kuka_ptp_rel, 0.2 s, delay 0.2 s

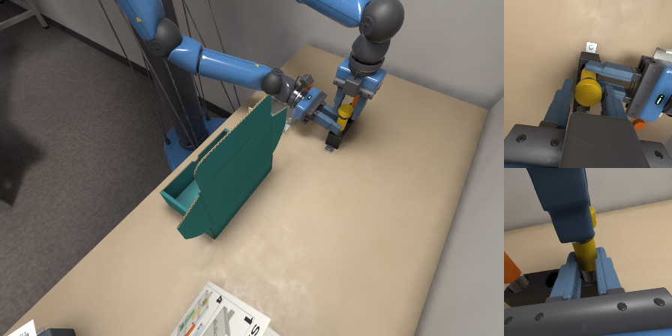R joints -29 8 67 -94 -29 -79, 633 -35 76, 98 -1 -21, -1 -100 0, 24. L joints -24 48 45 0 -93 -68, 639 -35 138, 0 0 -100, -100 4 0, 42. Torso joints 735. Base. Camera 731 -566 617, -33 43 -84, 82 58 -3

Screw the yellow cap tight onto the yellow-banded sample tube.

R: GRIP(9.7)
L: PTP_REL {A1 -0.12, A2 0.22, A3 -0.50, A4 -0.06, A5 0.26, A6 25.23}
